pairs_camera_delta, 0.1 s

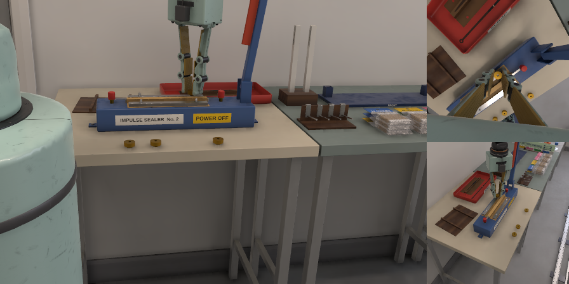R -56 -153 1258, -5 93 35, 81 25 -54, 23. Base. Camera 408, 4 -93 -36

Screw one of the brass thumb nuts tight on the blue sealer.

position x=+0 y=+0 z=+0 rotation rx=+0.1 ry=+6.6 rz=+2.1 grip=-10 | base forward=+0 left=+0 turn_left=+0.0
